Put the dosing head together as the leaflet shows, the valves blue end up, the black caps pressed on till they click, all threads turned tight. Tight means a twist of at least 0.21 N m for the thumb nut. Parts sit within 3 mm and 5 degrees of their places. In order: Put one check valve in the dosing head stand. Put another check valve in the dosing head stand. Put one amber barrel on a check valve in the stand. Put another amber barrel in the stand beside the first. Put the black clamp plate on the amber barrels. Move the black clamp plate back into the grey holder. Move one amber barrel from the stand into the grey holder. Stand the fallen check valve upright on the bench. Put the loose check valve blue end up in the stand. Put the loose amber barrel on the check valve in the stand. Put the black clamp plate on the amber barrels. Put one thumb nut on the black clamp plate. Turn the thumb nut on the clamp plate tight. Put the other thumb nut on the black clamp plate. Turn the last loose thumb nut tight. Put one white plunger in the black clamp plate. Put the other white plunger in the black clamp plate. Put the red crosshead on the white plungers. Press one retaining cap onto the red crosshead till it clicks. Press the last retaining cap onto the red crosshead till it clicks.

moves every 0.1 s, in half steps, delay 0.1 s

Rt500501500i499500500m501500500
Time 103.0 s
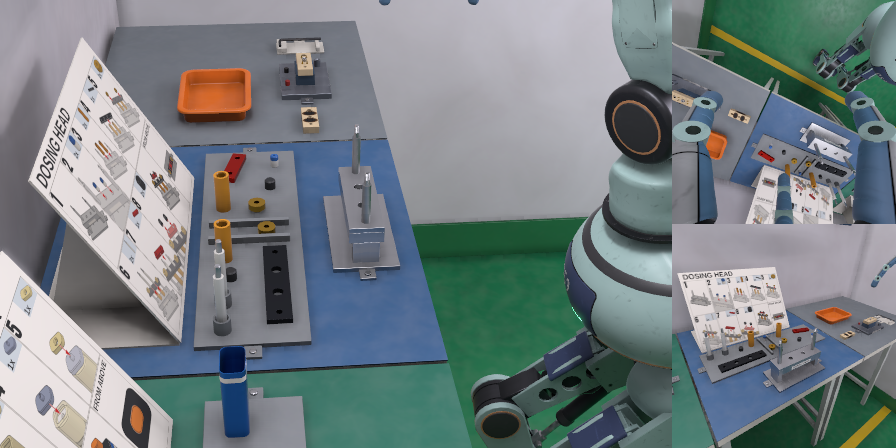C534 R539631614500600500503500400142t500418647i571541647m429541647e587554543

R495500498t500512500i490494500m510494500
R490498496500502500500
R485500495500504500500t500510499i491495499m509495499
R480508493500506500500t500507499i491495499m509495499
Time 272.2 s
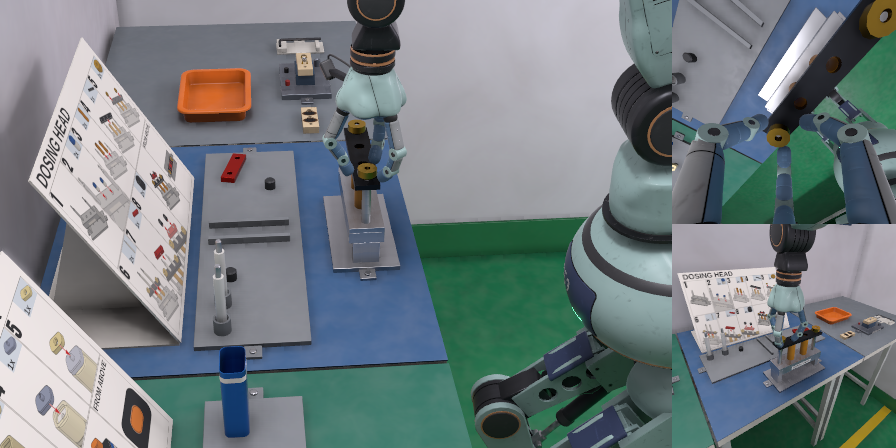C534 R513665528500600499598500519042t500471647i525514646m475515647e586554529

R497502493
R497502493501500502500
hold
hold
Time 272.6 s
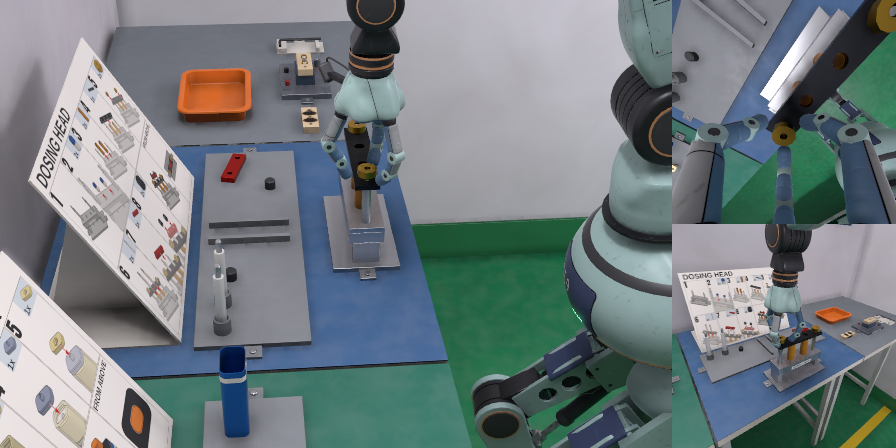C534 R512665527499600500598501519042t500471647i525515646m475515647e585554529

hold
R500500500500454500500t500501500
R500500500500406500500t500505499i496497499m505497499
R500500500500390500500t500503500i497498500m502498500
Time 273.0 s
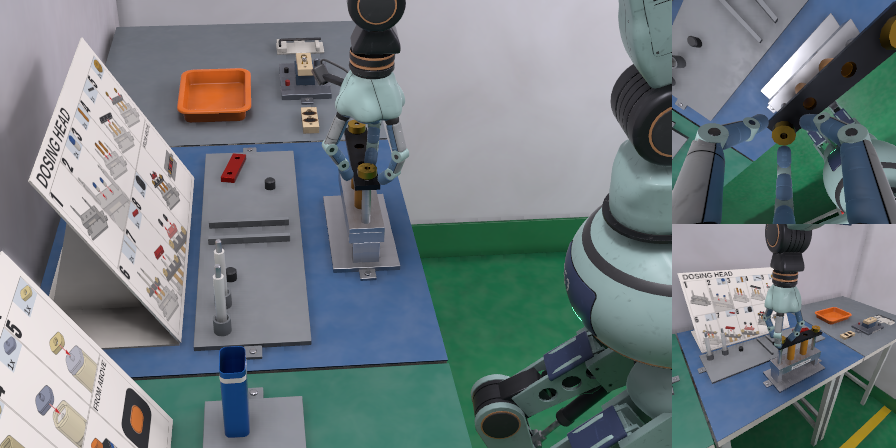C534 R512665527499600500591501542041t500472647i525515646m475514647e585554529

R500500500500388500500t500504499i495497499m505497499
R500500500500390500500t500500501i500500501m499500500
R500500500500390500500t500499500m499501500
R500500500501386502500
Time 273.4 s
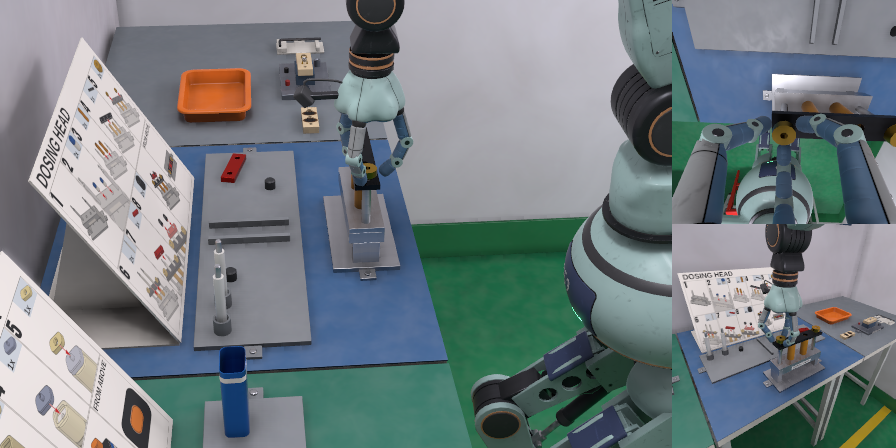C534 R512665527500600499529501596034t500475647i522512646m479512646e585554529

R500500500501388502500
R500498500500388500500
R500498500502388499500
R500500500502390499500
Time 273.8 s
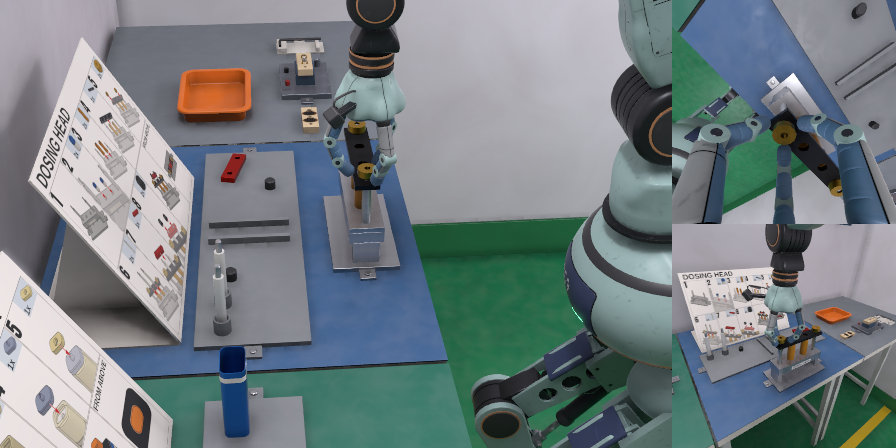C534 R512665527500600500447500585036t500474646i523513647m477513646e585554529

R500500500500390500500
R500500500500390500500
R500500500500388500500
R500500500500388500500
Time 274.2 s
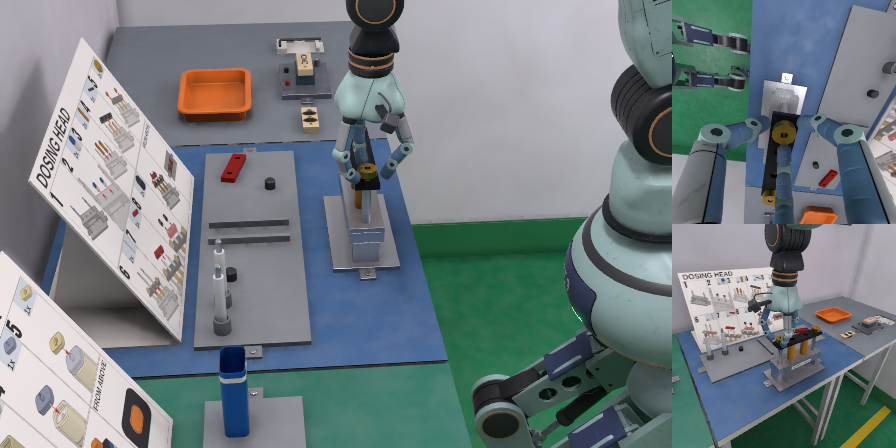C534 R512665527500600500401500517036t500474646i523513647m477513646e585554529

R500500500500388500500
R500500500500390500500
R500500500500390500500
R500500500500390500500
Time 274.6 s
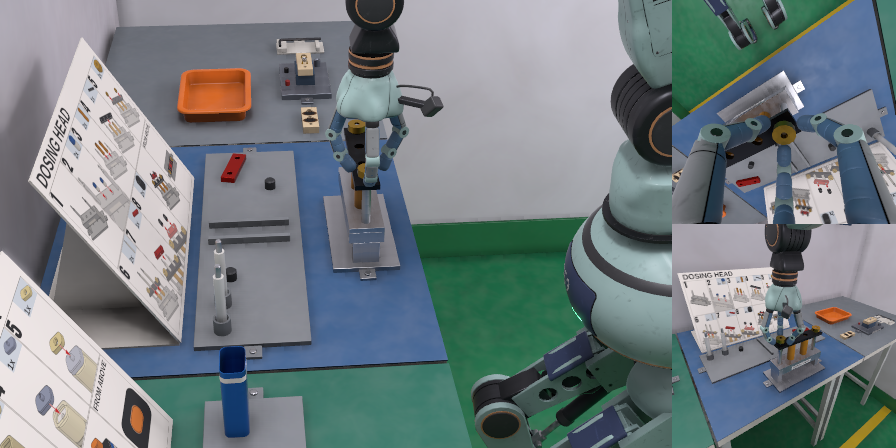C534 R512665527500600500423500437036t500474646i523513647m477513646e585554529

R500500500500390500500
R500500500501390502500
R500500500501390502500
R500500500500390500500
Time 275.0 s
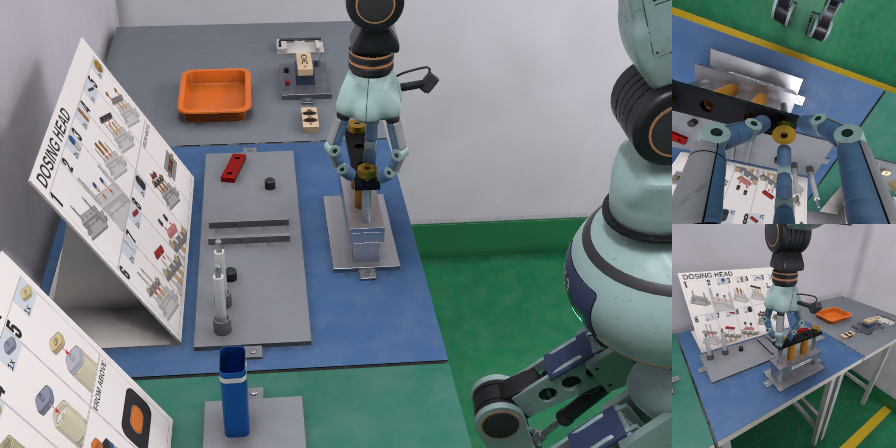C534 R512665527500600500497500400036t500474646i523513647m477513646e585554529

R500500500500390500500
R500500500500390500500
R500500500501390502500t500505500i495497500m504498500
R500500500501388502500
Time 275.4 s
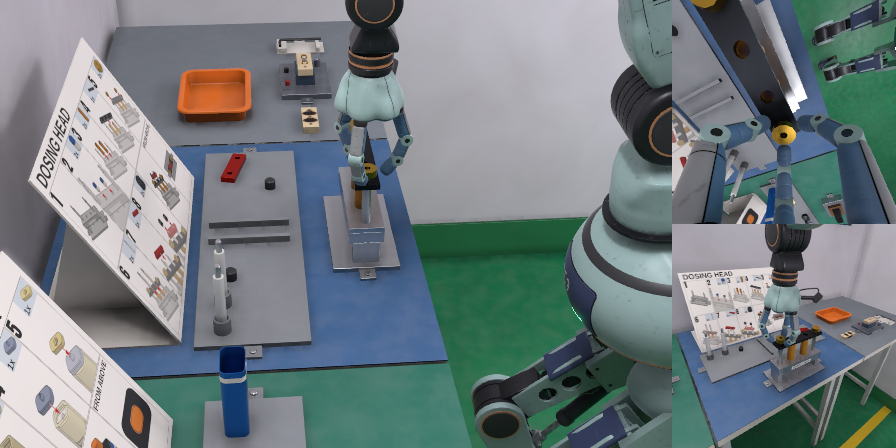C534 R512665527500600500572499431036t500474646i522513647m478513646e585554529

R500500500500396500500t500505500i495497499m504498500
R500500500500436500500t500505500i495497499m504497500
R500500500500476500500t500505500i495497500m504497500
Rt500499500i500499500m501499500
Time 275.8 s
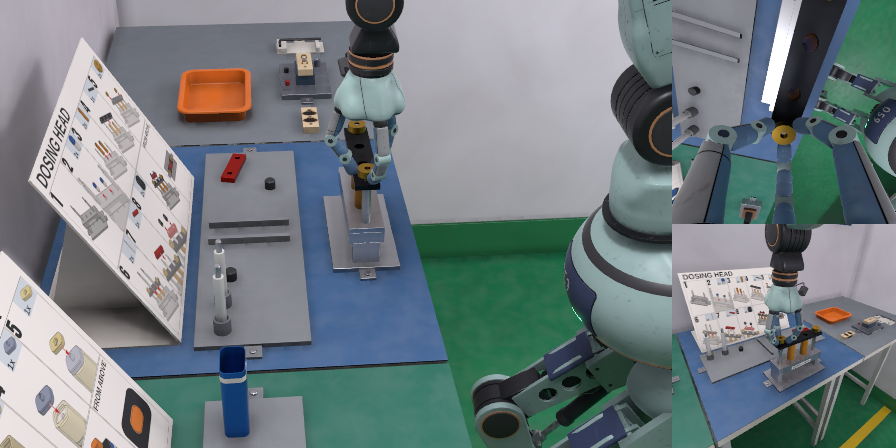C534 R512665527500600500599500484025t500480647i517510647m482511647e585554529

Rt500504498i495496497m505498498
R500502500500510500500t500509496i490494494m510495495
R500500500500548500500t500511495i488493493m512494494
R500500500500588500500i489493494
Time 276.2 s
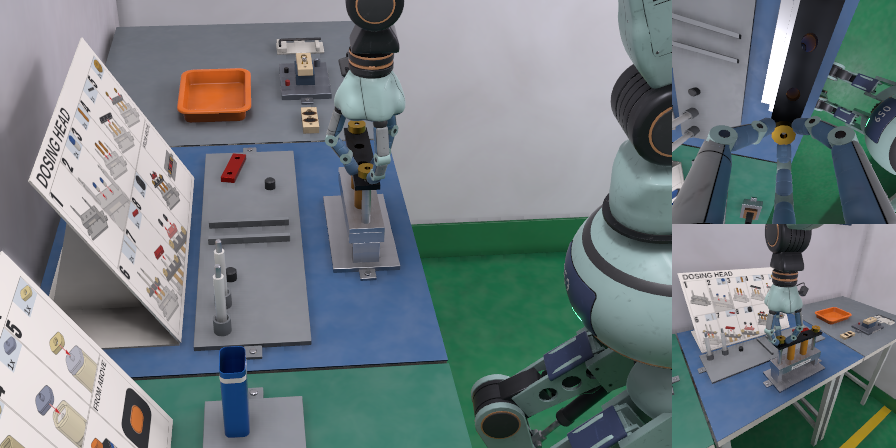C534 R512665527500600500597500477023t500481646i516509646m483510646e585554529

R500500500500606500500t500508497i490495496m509494496
R500500500500610500500t500508497i488494495m509493495
R500500500500610500500t500510496i487493493m511492494
R500500500500608500500i486493493m511491494
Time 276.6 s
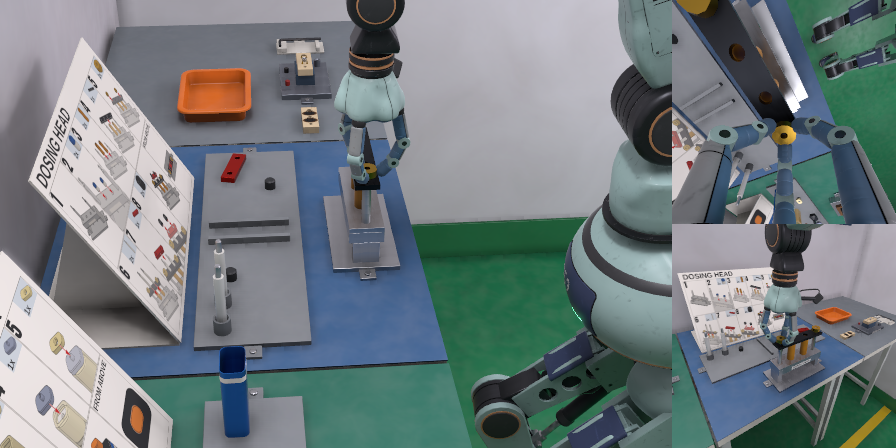C534 R512665527500600500551500414022t500481646i517509646m484511646e585554529

R500500500499612498500
R500500500499614498500
R500500500500612500500
R500500500500612500500
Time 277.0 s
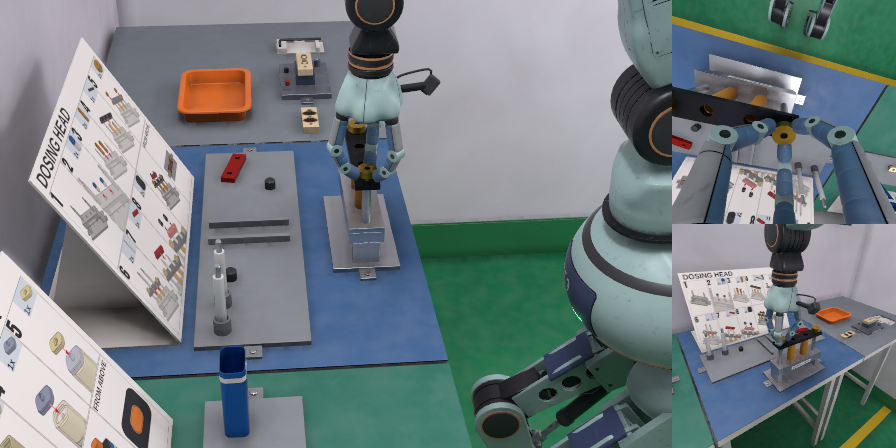C534 R512665527500600500470500405022t500481646i516509646m484510646e585554529

R500500500500610500500
R500500500500610500500
R501500502500612500500
R501500502498612501500
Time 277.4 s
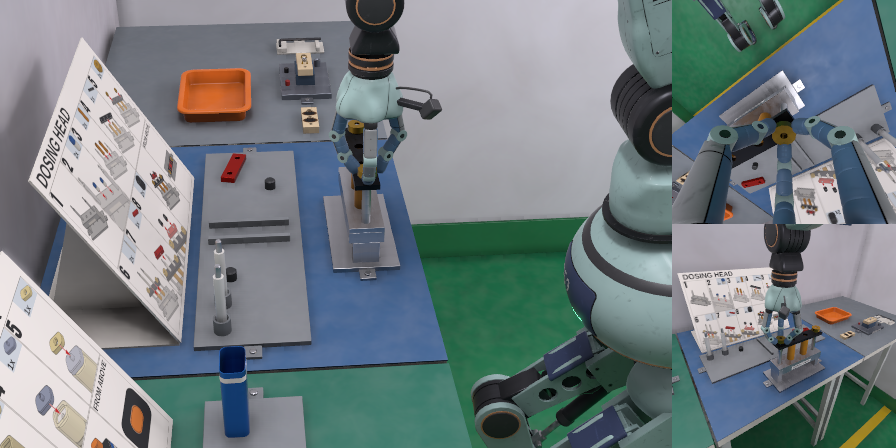C534 R512665527500600500409500459022t500481646i516509646m484510646e585554529

R500500500498610501500
R500500500500608500500
R500500500500610500500
R500500500500610500500
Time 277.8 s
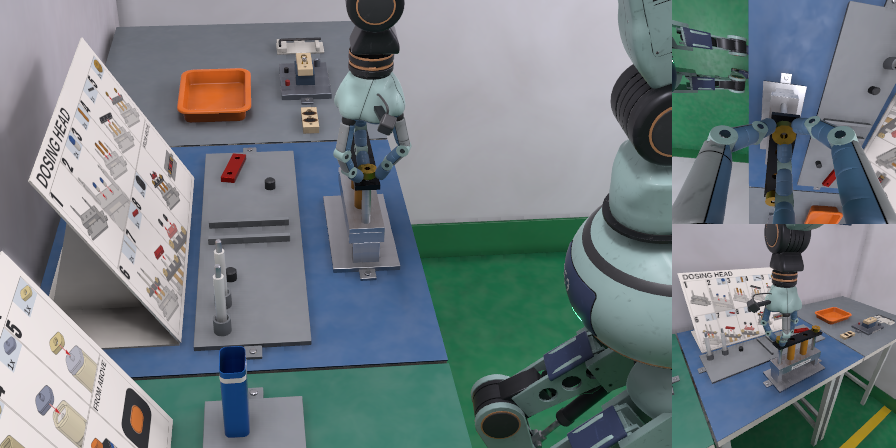C534 R512665527500600500409500541022t500481646i516509646m484510646e585554529

R501500502500610500500
R501500502500610500500
R500500500500610500500
R500500500500612500500
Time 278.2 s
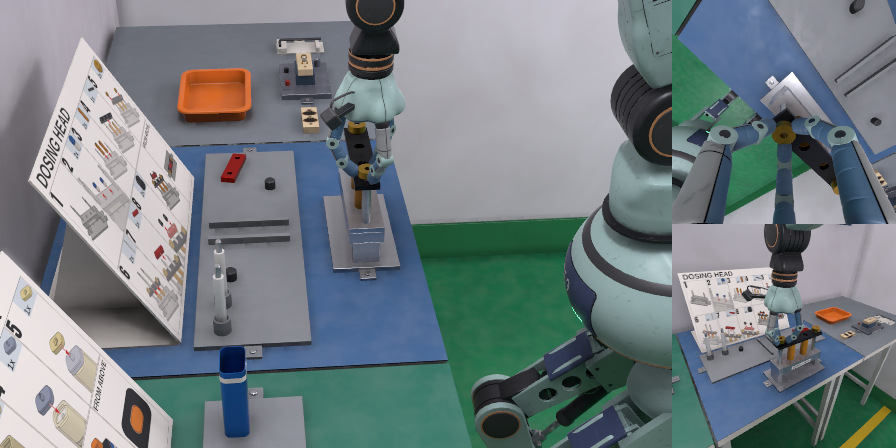C534 R512665527500600500470500595022t500481646i517509646m484510646e585554529

R500500500500610500500
R500500500500610500500
R500500500500612500500
R500500500500610500500
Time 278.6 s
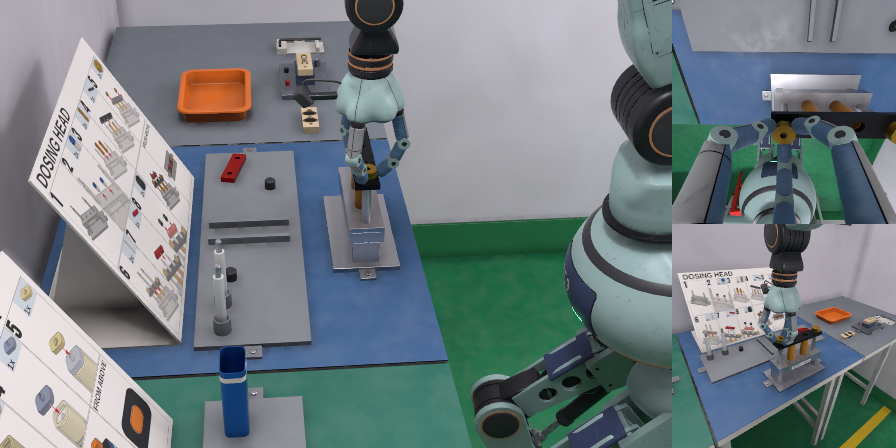C534 R512665527501600500551499586022t500481646i517509646m484510646e585554529

R500500500500612500500
R500500500500602500500t500508497i489495495m508493496
R500498500500564500500t500503499i496498499m503498499
Rt500499500i501500500m499501500
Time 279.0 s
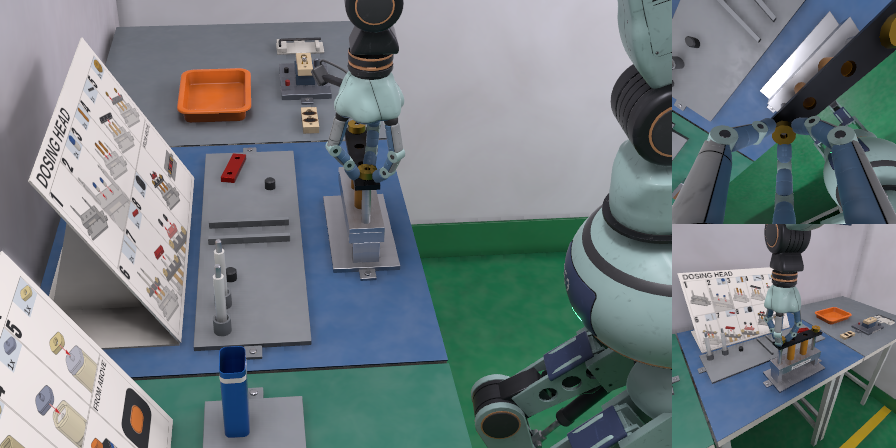C534 R512665527500600500597500526022t500481647i517509646m483510646e585554529

R500500500500504500500t500497500i503501500m497502500
Rt500495500i504503500m496502500
Rt500495500i505503500m495502500
Ri503502500m497501500
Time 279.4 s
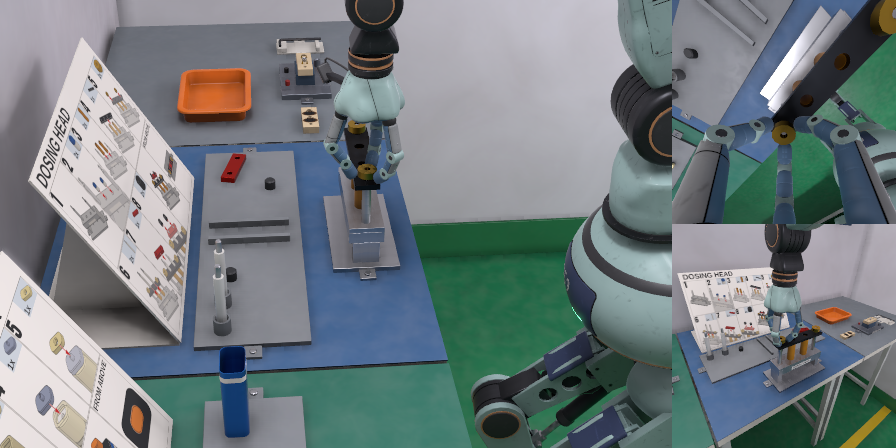C534 R512665527500600500598500521031t500476647i520511647m480512646e585554529

hold
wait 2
R500500500501452502500
R500500500501406502500
R502500499500390500500
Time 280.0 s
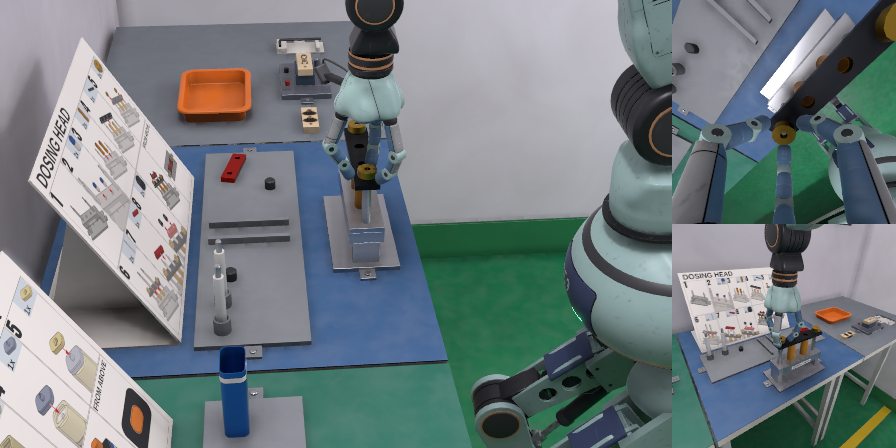C534 R512665527500600500594500535035t500474647i522512647m478513646e585554529

R501500502500390500500
R501500502500388500500
R500500500501390502500
R500500500501390502500
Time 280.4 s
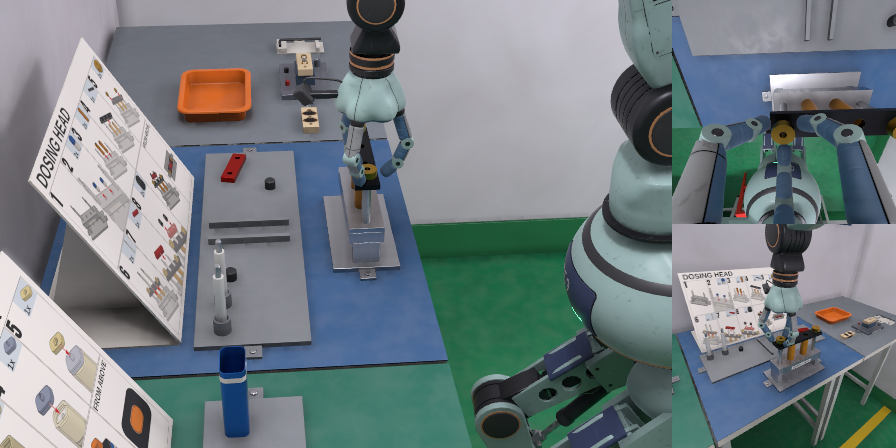C534 R513665527500600500536500593035t500474647i522512647m478513646e585554529

R500500500502392499500
R500500500502388499500
R500500500500390500500
R500500500500390500500
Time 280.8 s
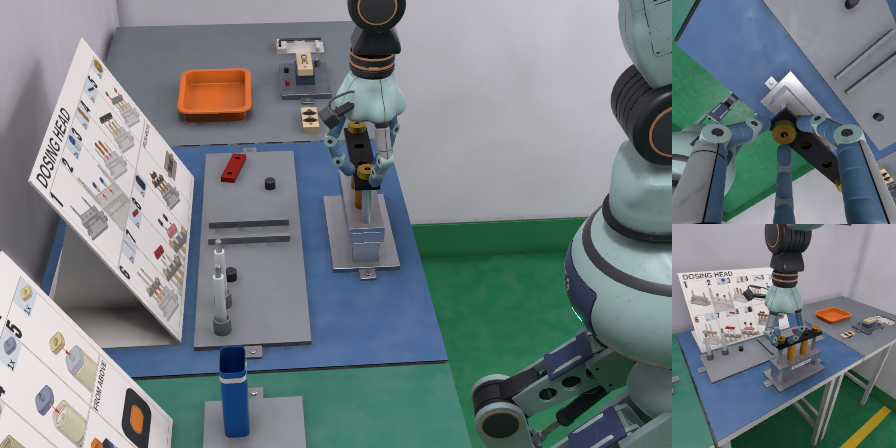C534 R512665527500600500454499589035t500474647i522512647m478513646e585554529

R500500500500388500500
R500500500500390500500
R500500500501390502500
R500500500501388502500
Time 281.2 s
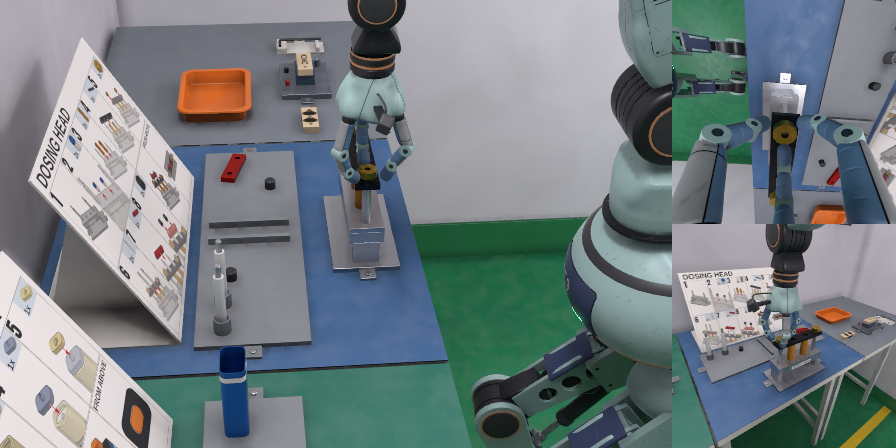C534 R513665527500600500403500525035t500474647i522512647m478513646e585554529

R500500500502388499500
R498500501502390499500
R497500499500390500500
R500500500500388500500
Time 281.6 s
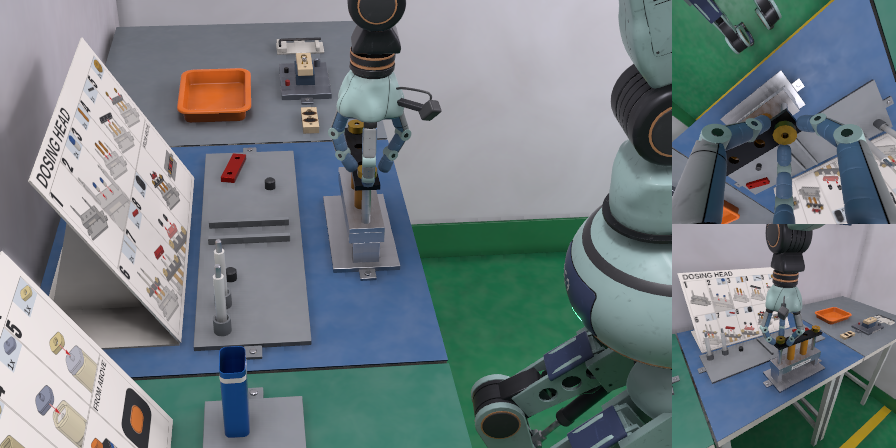C534 R512665527500600500416499445035t500474647i522512647m478513646e585554529

R502500499503390501500
R500500500503390501500
R500500500500390500500
R500500500500390500500
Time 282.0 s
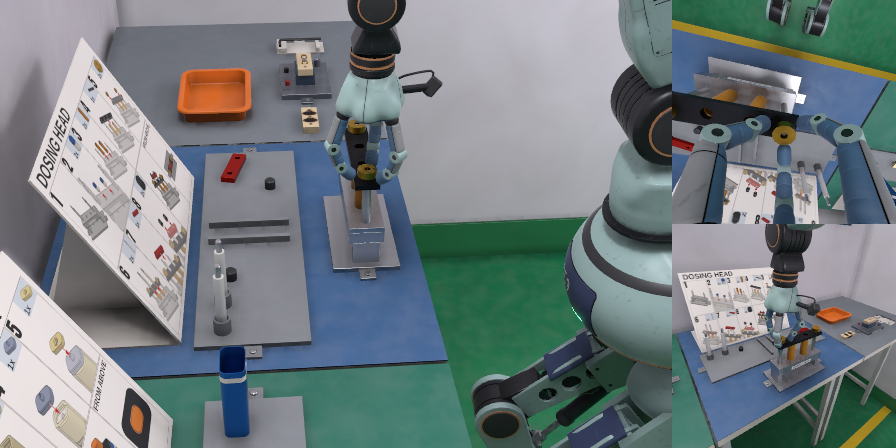C534 R512665527500600500487500401035t500474647i522512647m478513646e585554529

R500500500501390502500
R500500500503390501500
R500500500503388501500t500506500i495498500m504497500
R500500500500390500500
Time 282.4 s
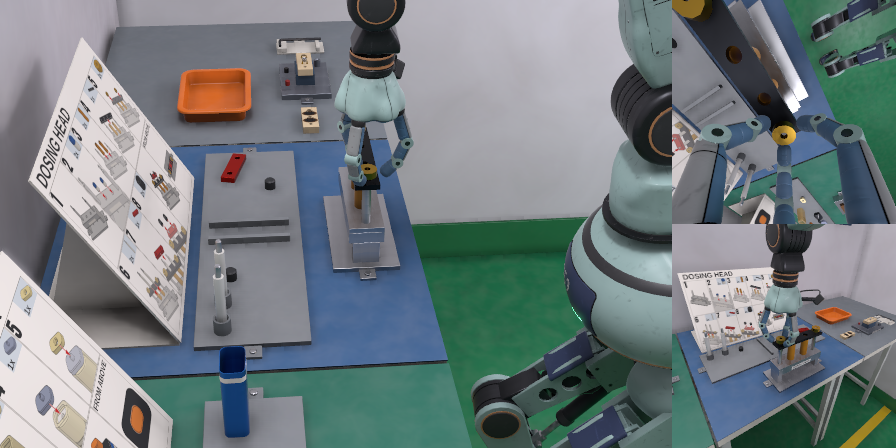C534 R512665527500600500565500424035t500474647i522512647m478513646e585554529

R500500500500398500500t500506500i495498500
R500500500500438500500t500506500i495497500m504498500
R500500500500478500500t500501500i495497500m504498500
Rt500504498i496497498m504498498
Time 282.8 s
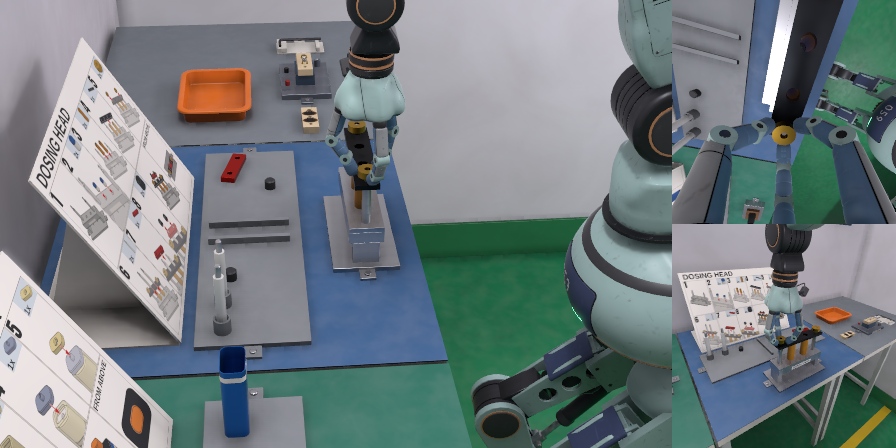C534 R512665527500600500599500483025t500480647i517511647m481510647e585554529

Rt500508496i491494495m509495495
R500500500500508500500t500512494i487491492m514493492
R502500499500546500500
R502500499500588500500
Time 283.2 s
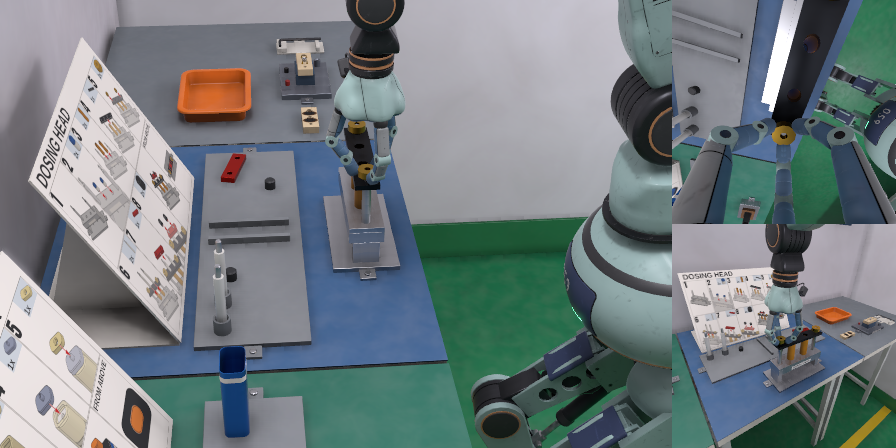C534 R512665527500600500598500482022t500481647i516510647m482510646e585554529

R500500500500606500500t500510496i488494494m510493495
R500498500500610500500t500511495i486494493m511492494
R500498500498612501500
R500500500497612499500
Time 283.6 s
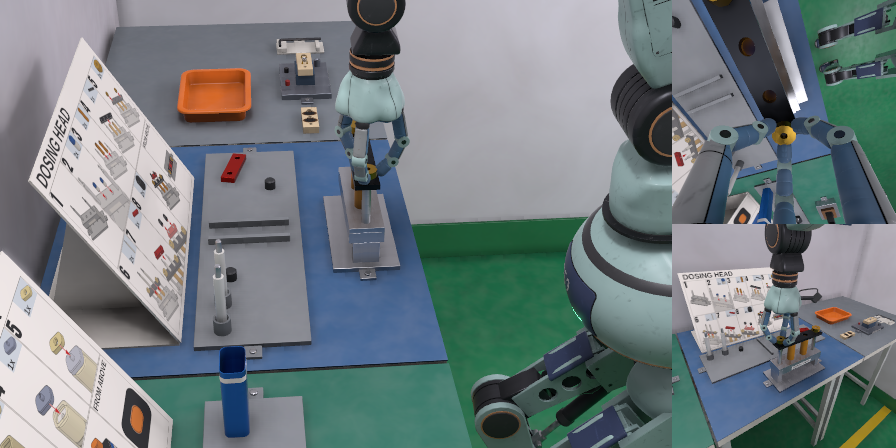C534 R512665527500600500561500421022t500481646i517509647m483510646e585554529

R500500500497612499500
R500498500500610500500
R500498500500608500500
R500500500499610498500
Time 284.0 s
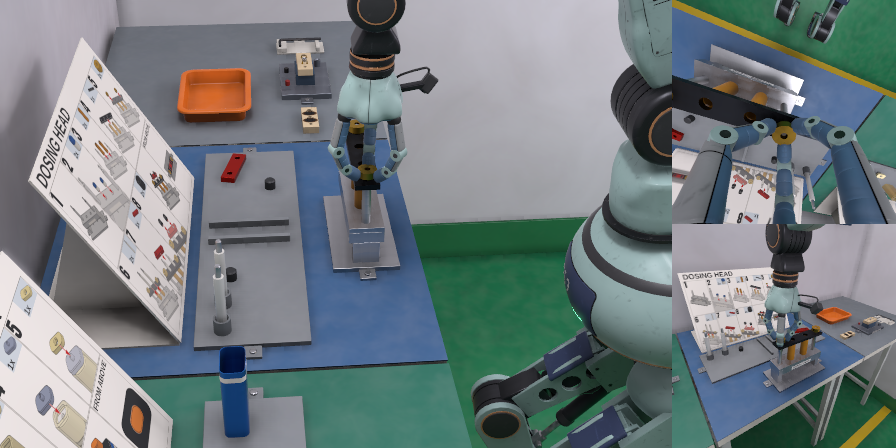C534 R512665527500600500481500402022t500481646i516509647m483510646e585554529

R500500500497612499500
R500498500498612501500
R501498502500612500500
R501500502499610498500m511491494
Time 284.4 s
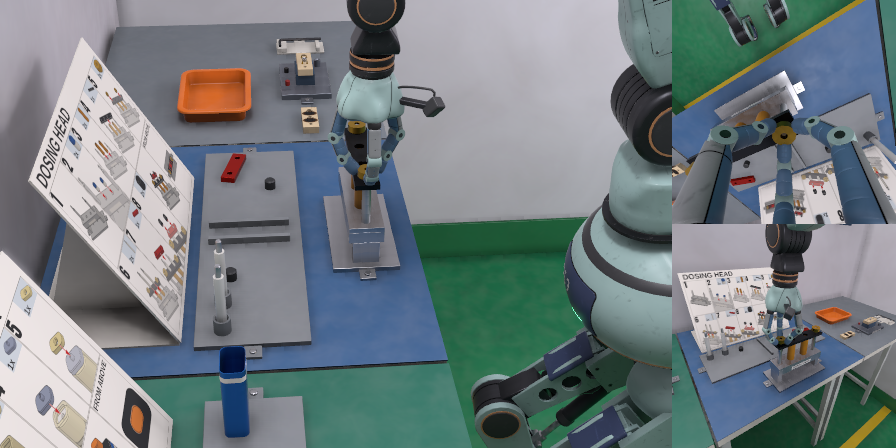C534 R512665527500600500414499450022t500481646i516509647m483510646e585554529

R500500500500612500500
R500498500500610500500
R501498502498612501500
R501500502498612501500
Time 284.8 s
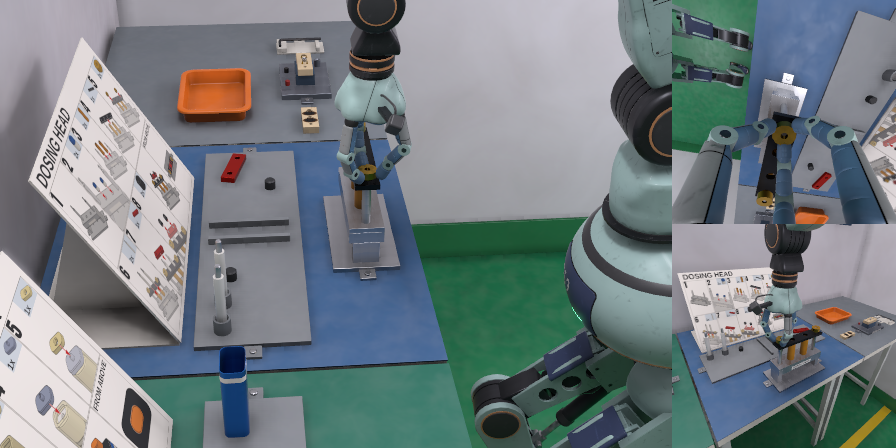C534 R512665527500600500405500531022t500481646i517509647m483510646e585554529

R501500502499610498500
R501500502499610498500i485494492m510491494
R501498502500610500500
R501498502500612500500
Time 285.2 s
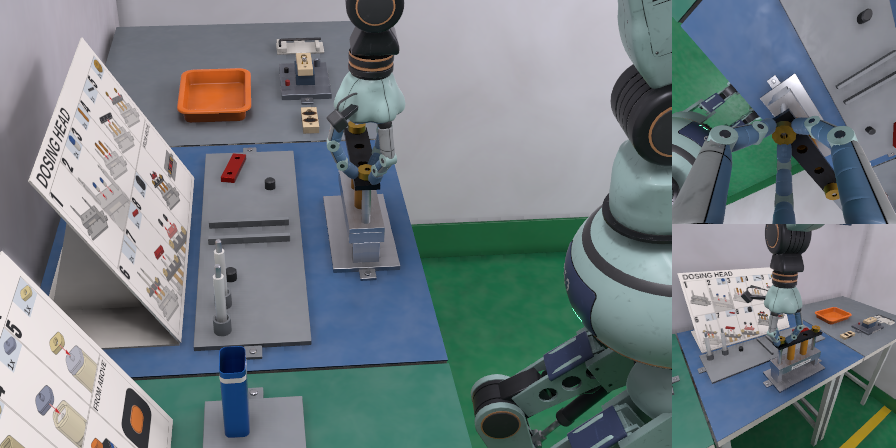C534 R512665527500600500460500591022t500481646i517509646m483510646e585554529

R503500501500610500500
R503500501500610500500
R502498499500612500500
R502498499498608501500
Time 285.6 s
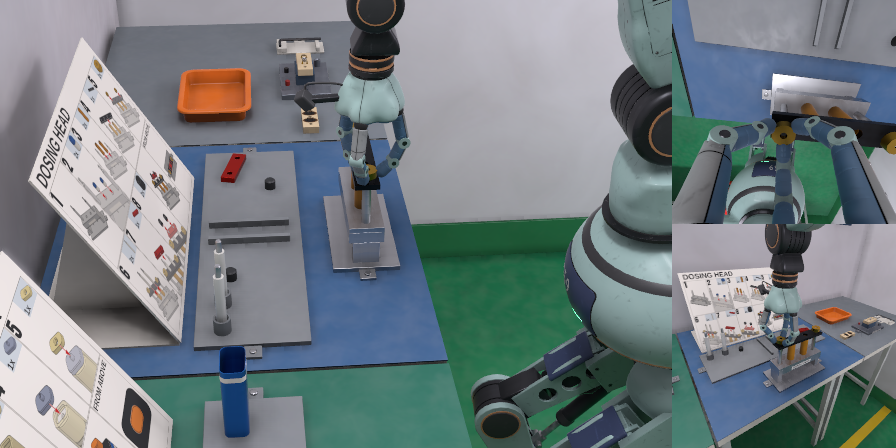C534 R512665527500600500543500590022t500481646i516509646m483509646e585554529

R500498500498610501500
R500498500499604498500t500508497i489495495m508494496
R500498500499562498500t500503499i496498499m503498499
R502498499500524500500t500499500i501500500m499500500
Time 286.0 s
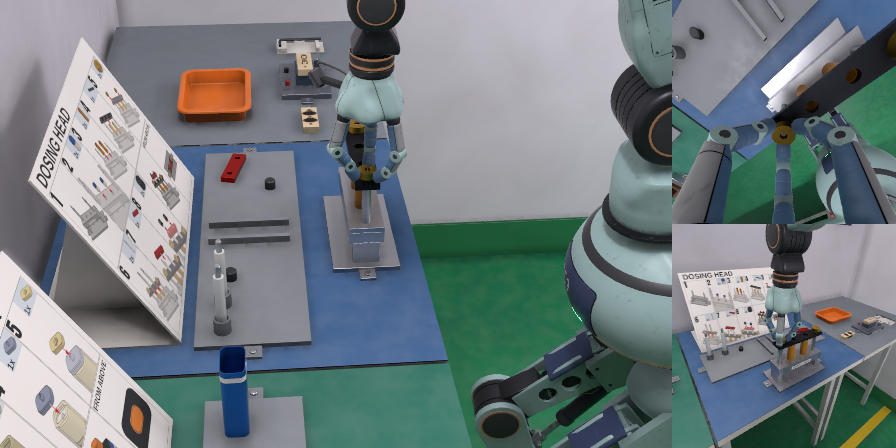C534 R512665527500600500595500532022t500481646i516510646m483509646e585554529

Rt500497500i503502500m498501500
R500500500t500495500i504503500m496502500
hold
Ri503502500
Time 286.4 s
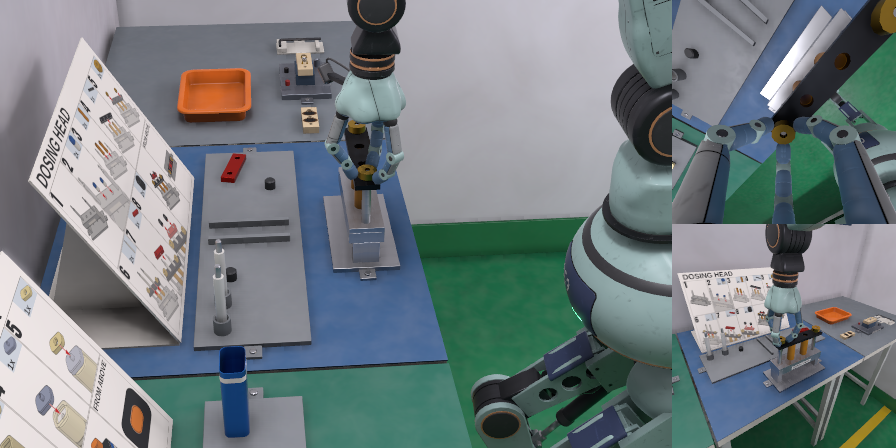C534 R512665527500600500598500521029t500477647i519511647m480510646e585554529

Rm499501500
Rt500499500
Ri501500500
Rm499501500
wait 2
R500500500500452500500
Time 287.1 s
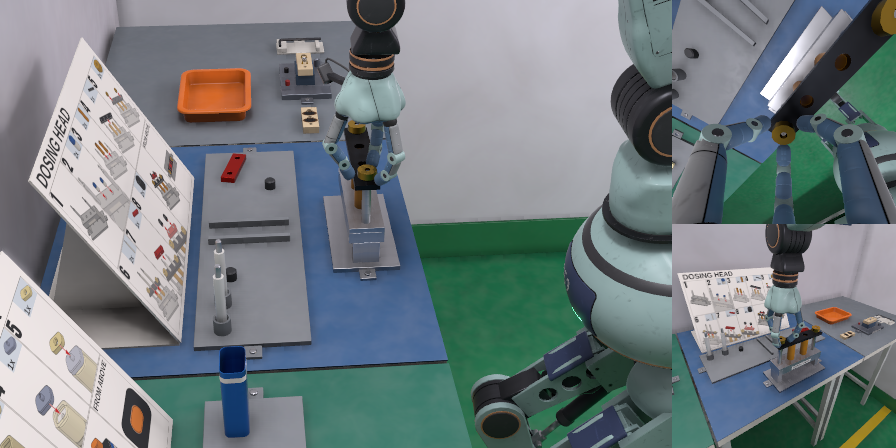C534 R512665527500600500598500521036t500474647i522513647m477513646e585554529

R500500500500406500500
R500500500500392500500
R500500500500392500500
R500500500501392502500
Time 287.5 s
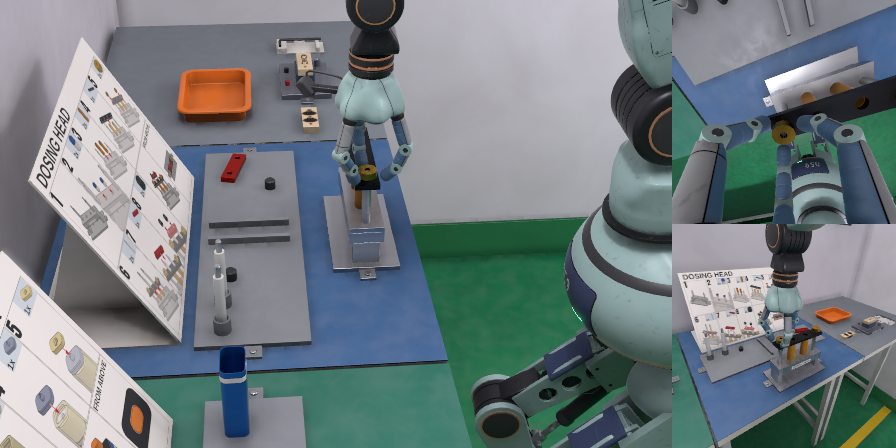C534 R512665527500600499563500578036t500474647i522513647m477513646e585554529

R500500500501390502500
R500500500500390500500
R500500500500388500500
R500500500500390500500
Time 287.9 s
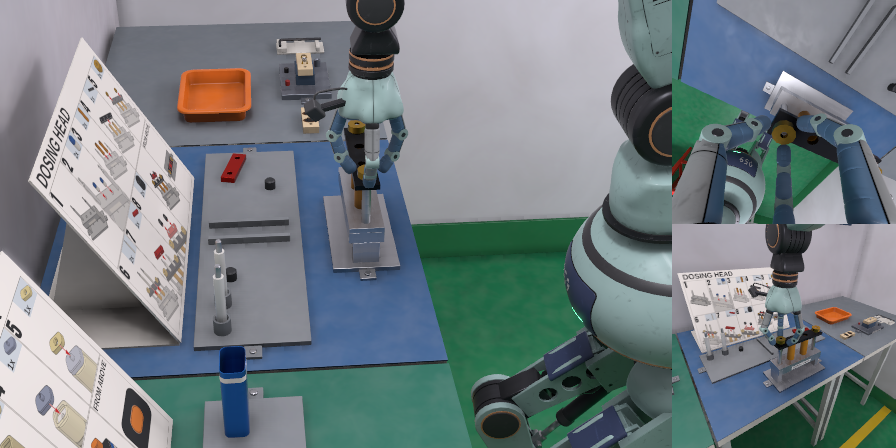C534 R512665527500600499484501599036t500474647i522513647m477513646e585554529

R500500500500390500500
R500500500500390500500
R500500500500392500500
R500500500501390502500
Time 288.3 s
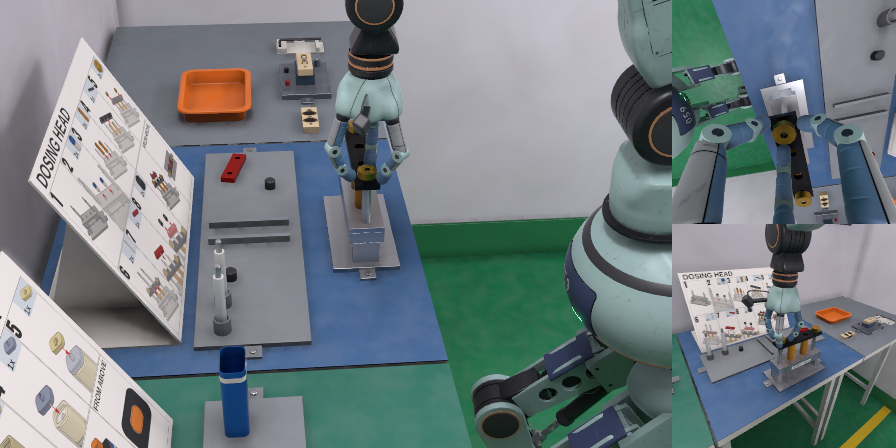C534 R512665527500600499416501554036t500474647i522513647m477513646e585554529

R500500500501388502500
R500500500500388500500
R500500500500388500500
R500500500500388500500
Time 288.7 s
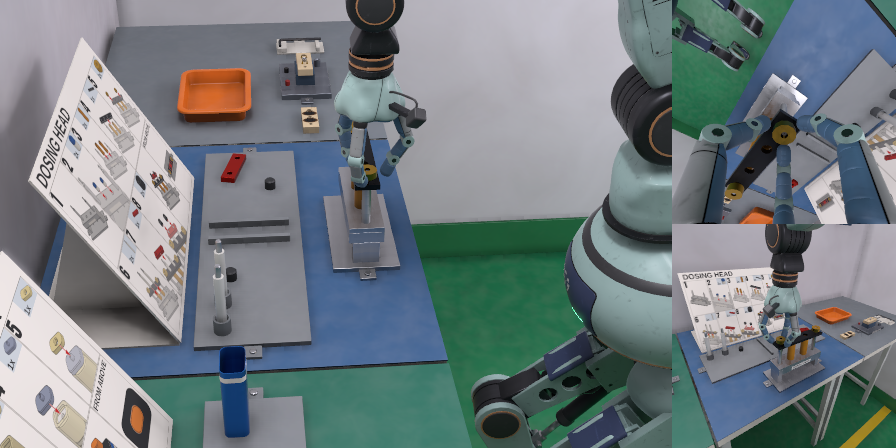C534 R512665527500600499403500474036t500474647i522513647m477513646e585554529

R500500500501388502500
R500500500501390502500
R500500500502392499500
R500500500502390499500
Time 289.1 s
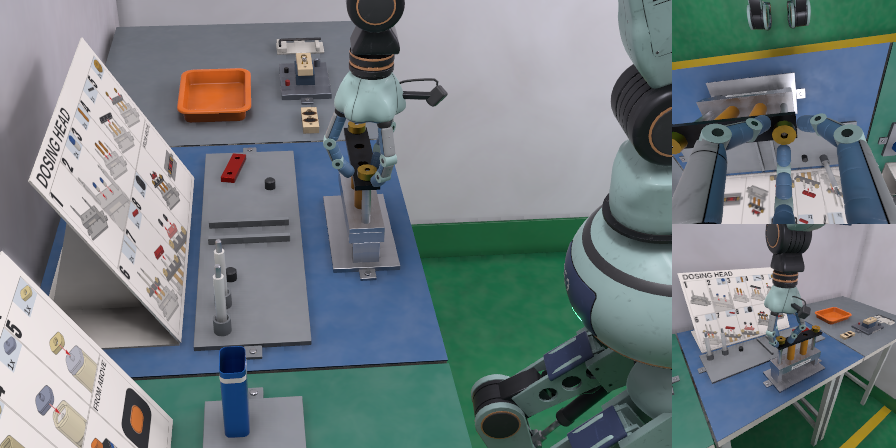C534 R512665527500600500455500411036t500474647i522513647m477513646e585554529

R500500500500388500500
R500500500500390500500
R500500500501388502500
R500500500501388502500
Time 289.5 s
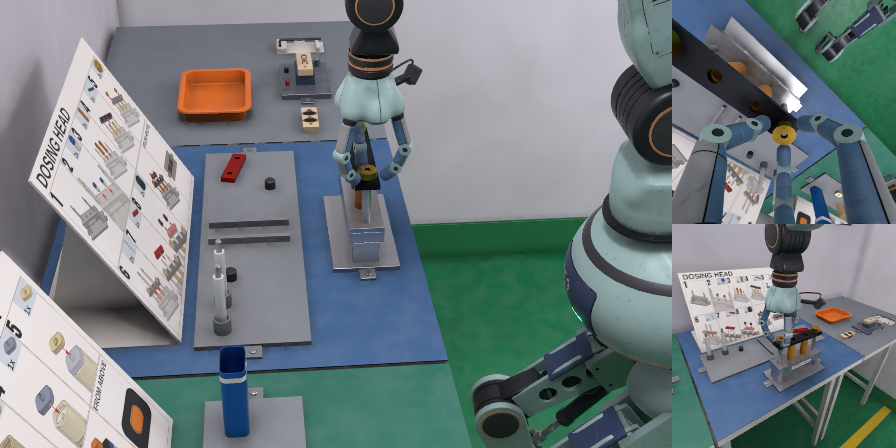C534 R512665527500600500538500407036t500474647i522513647m477513646e585554529

R502500499500390500500t500506500i495498500m504498500
R500500500500390500500
R500500500500396500500t500506500i495497500m504498500
R500500500500436500500t500506500i495497500m504498500
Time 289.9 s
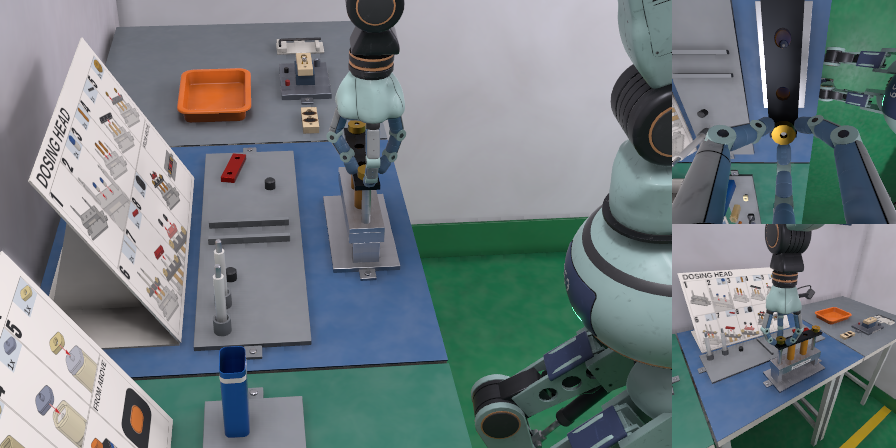C534 R512665527500600500594500466027t500479647i519511647m480511646e585554529

R500500500500480500500t500501499i495497500m504498500
Rt500503499i498498499m501500500
R500500500500500500500t500507497i494495496m506497497
Rt500511495i489493493m511494494
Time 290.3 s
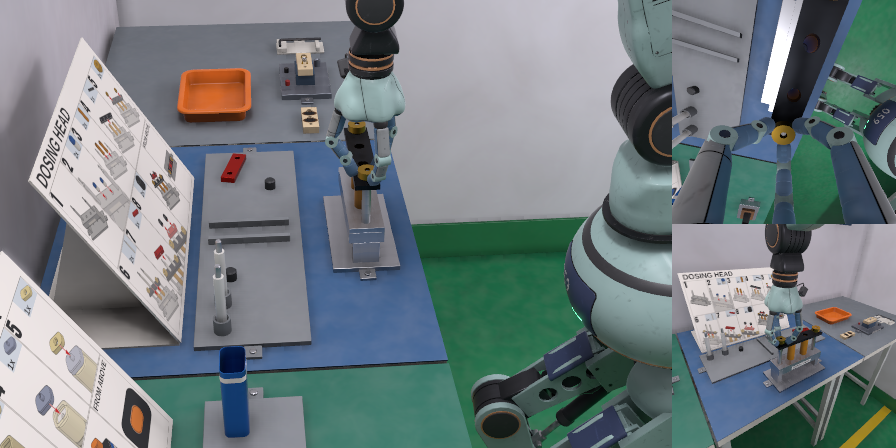C534 R512665527500600500599500484025t500480647i517510647m482511647e585554529

R500500500500508500500t500513494i486491492m514492493
R502500499500546500500t500511495i489492494m511493494
R502500499500588500500t500509497i491494496m509495496
R500500500500606500500t500509496i489495495m508494496
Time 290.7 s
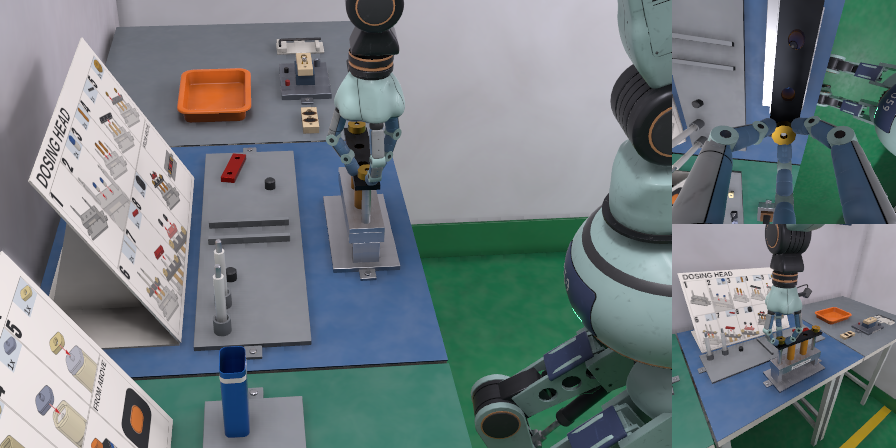C534 R512665527500600500592500460022t500481647i517509646m483510646e585554529

R500500500500610500500t500511496i488494494m510493495
R500500500500612500500t500512495i486493493m511491494
R500500500499610498500i485493493
R500500500497610499500
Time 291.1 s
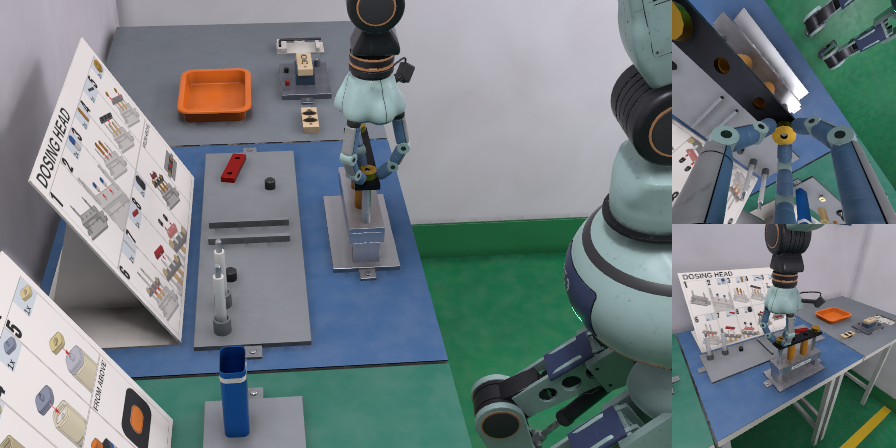C534 R512665527500600500532500405022t500481647i516509646m483511646e585554529

R500500500500610500500
R500500500500610500500
R500500500500610500500
R500500500500608500500
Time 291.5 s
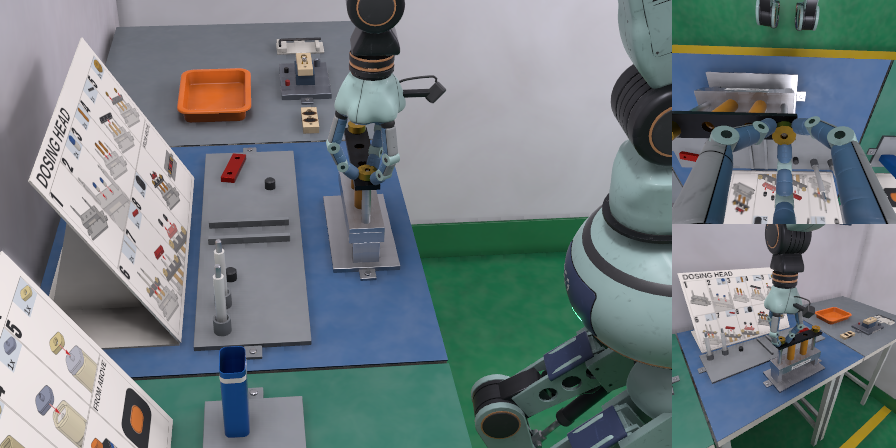C534 R513665527500600500451500413022t500482647i516510647m483511646e585554529

R500500500500612500500
R498500501498610501500
R498500501498610501500
R500500500499610498500
